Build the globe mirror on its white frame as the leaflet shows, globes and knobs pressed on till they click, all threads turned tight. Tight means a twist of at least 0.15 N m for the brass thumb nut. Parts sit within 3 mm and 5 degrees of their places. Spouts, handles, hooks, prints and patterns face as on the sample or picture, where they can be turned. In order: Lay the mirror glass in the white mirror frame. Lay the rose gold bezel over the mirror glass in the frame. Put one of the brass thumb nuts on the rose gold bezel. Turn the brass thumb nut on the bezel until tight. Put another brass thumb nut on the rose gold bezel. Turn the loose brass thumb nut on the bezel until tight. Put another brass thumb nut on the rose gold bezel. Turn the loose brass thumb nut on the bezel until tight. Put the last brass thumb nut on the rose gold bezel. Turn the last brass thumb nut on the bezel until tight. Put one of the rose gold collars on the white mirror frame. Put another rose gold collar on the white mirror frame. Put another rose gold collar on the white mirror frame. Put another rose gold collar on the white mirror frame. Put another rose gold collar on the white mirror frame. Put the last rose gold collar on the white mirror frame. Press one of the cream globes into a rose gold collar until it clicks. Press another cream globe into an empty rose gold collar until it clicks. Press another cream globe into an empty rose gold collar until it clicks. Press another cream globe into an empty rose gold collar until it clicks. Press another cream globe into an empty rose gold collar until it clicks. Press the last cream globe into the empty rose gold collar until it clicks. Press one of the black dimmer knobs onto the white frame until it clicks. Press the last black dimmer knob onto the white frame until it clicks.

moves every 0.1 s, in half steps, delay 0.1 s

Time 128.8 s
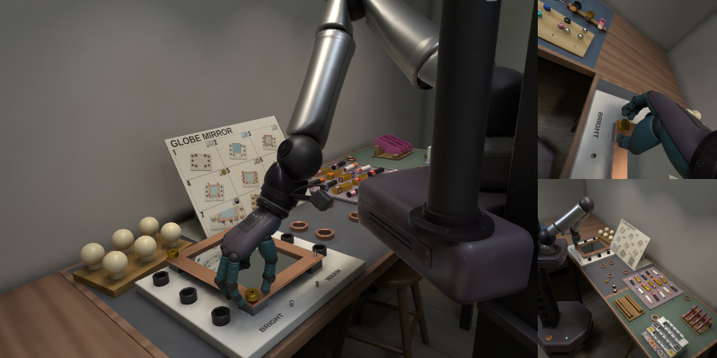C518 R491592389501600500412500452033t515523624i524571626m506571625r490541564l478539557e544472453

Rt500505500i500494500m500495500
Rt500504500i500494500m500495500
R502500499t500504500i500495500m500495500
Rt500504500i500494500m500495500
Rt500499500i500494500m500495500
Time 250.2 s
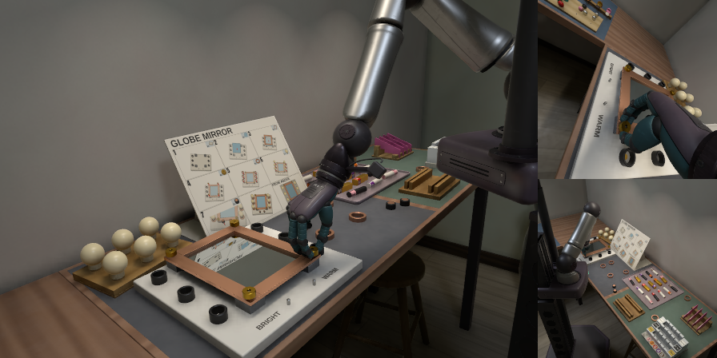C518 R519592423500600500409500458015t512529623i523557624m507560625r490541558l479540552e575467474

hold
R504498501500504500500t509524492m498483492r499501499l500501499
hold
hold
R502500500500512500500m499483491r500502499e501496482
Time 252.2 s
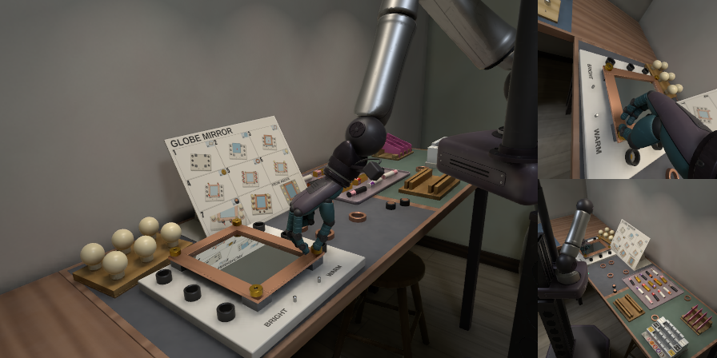C518 R520588423500600500402500482026t516527624i524569625m506568625r490541562l479539557e578462466

Rt498492501m501504500r500500502l500500502
Rt500500499r500500502l500500502
Rt501503499r500500502
hold
Rt500501500r500499501
Rr500499501
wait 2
R510500511
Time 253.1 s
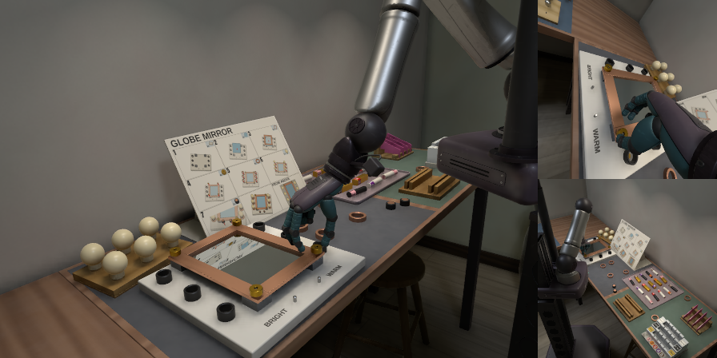C518 R519588423500600500402500482035t515522624i524572625m507572625r490540566l479539560e579461465

R516500519500496500500
R516500519500468500500
R512500511500438500500
R505500505500414500500
R503498503500404500500
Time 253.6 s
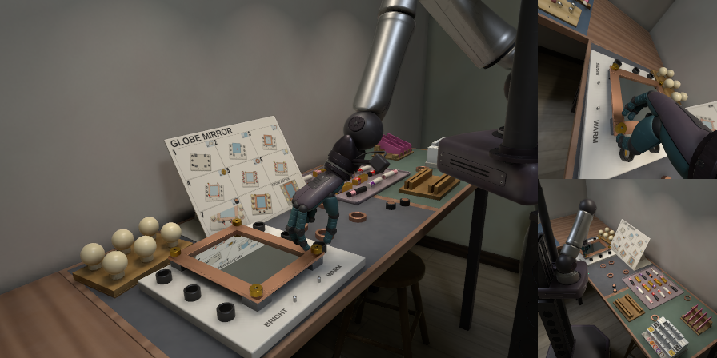C518 R521588425500600500413500450035t515522624i524572625m507572625r490540566l479539560e579463475

R503498503500402500500
R503500503500406502500
R503506503500432502500
R501514502
R502518500498486500500
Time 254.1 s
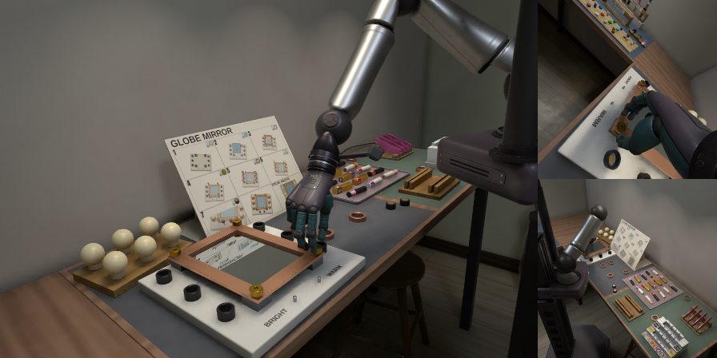C518 R521589426499600500449500414035t515522624i524572625m507572625r490540566l479539560e578470488

R502518499
R502514499
hold
hold
hold
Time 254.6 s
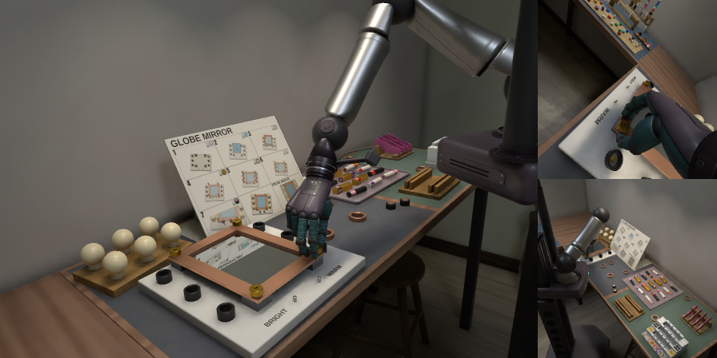C518 R521591426500600500449500414035t515522624i524572625m507572625r490540566l479539560e576473490

hold
R502500499t500504500i500495500m500496500
hold
Rt500504500i500494500m500495500
R502500499t500503500i500494500m500495500
Rt500503500i500494500m500495500
Rt500503500i500494500m500495500
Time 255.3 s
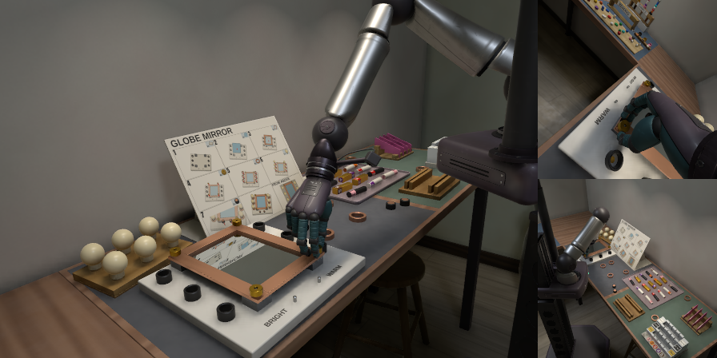C518 R521592426500600500449500414023t515526624i524564626m507565625r490540566l479539560e576473490

Rt500499500i500494500m500495500
Ri500494500m500495500
Rt500501500i499498499m499500500
Rt501512498i498494498m499496498r500500499l500500499
Rt502523493i497490495m499491495r500500497l500500497
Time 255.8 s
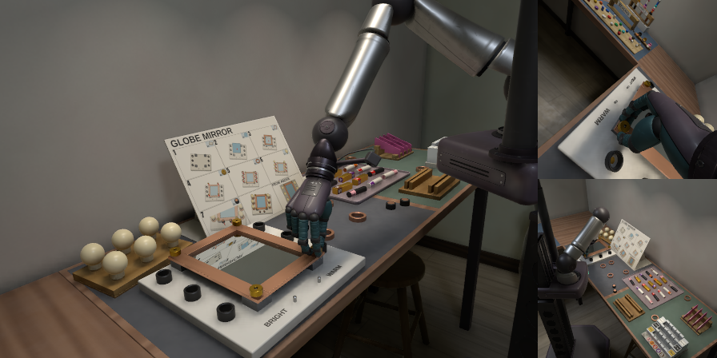C518 R521592425500600500449500414018t515527624i524559626m506560625r490540566l479539559e576473490

R502500500500502500500t503528490i497485494m500488494l501500497
R502498500500514500500r500500497
R502498500500526500500t502527490i497484494m500487494r500500497l501501498
R502498500502536500500l501500498
R502498500502540500500r500500497l500500498
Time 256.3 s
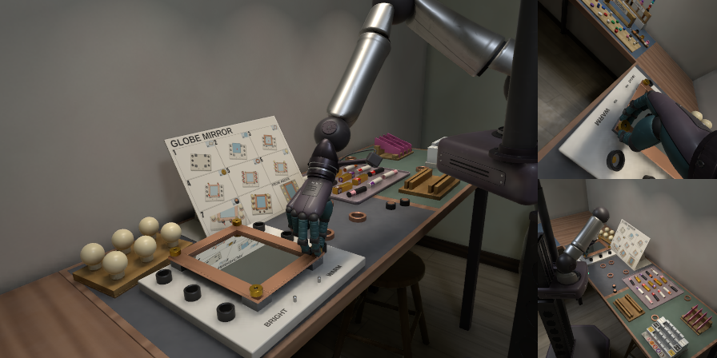C518 R522592425500600499442500419015t514529624i524558625m507560625r490540561l479540556e576472488

R501498502502540500500t504527490l500500498
R500498502500540500500t506527490i498486494r500501497l500500498
R500498502500542500500
R501498502500540500500t508527490i497487495l500501498
R501498502500528500500r499501498
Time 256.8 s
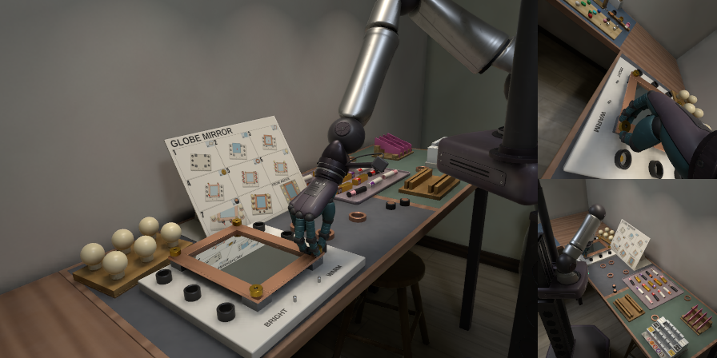C518 R522592425500600500421500438014t511530624i525556625m507560625r490541558l479540553e577468482

hold
R501498502502506500500
Rt509527490m498485493r500502499l500501499
hold
hold
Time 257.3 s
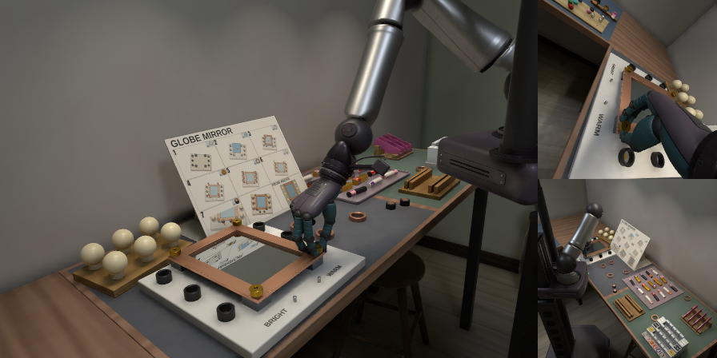C518 R522592425500600500416500446014t512530624i524557625m507560625r490543556l478542551e577467480

Rt505514496i498493497m499492497r500499500
R501496502t499500500i500499500m501500500l500499501
R501492502t500498500i500502500m501502500
R501488502t500496500i500504500m501504500
R504480501t501494499i500510499m500506499r500499502l501500502
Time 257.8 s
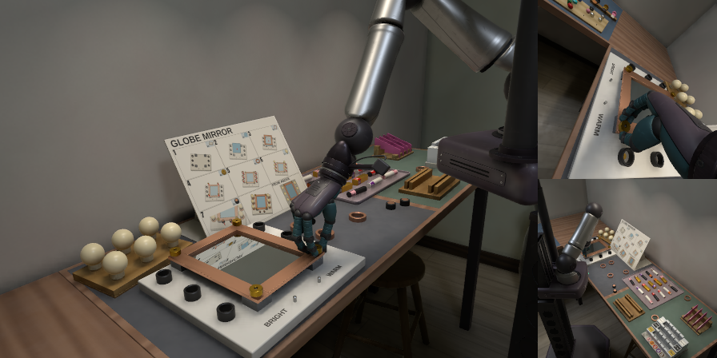C518 R521591426500600500416500446019t511527624i525560626m507563625r490542556l478541551e577466480

R506476500t502496500i500510499r500499504l501500503
R506478500t503500500i499506499m499503500l500499503
Ri499501501r500499506l501499505
Rt502502501i499499501
Rr500500504l501499504
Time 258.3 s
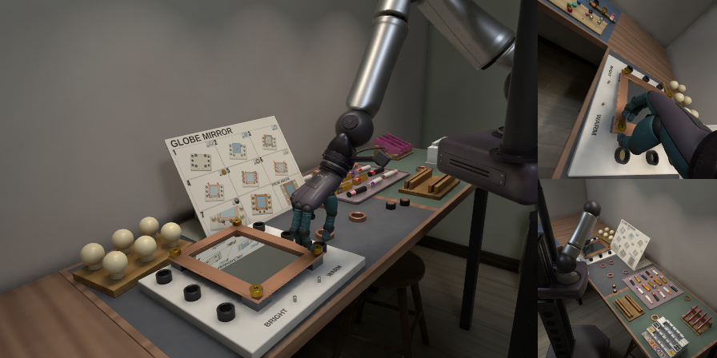C518 R522588426500600500416500446029t514525624i524569626m506568625r490540563l479540557e580463478

Rr500500502l500500502
Rr500500502
R502498500500490502500t500506500i500494500m500495501l500500501
R503498503500472502500m500495501
R503500503500456500500t500506500i500493500m500495500
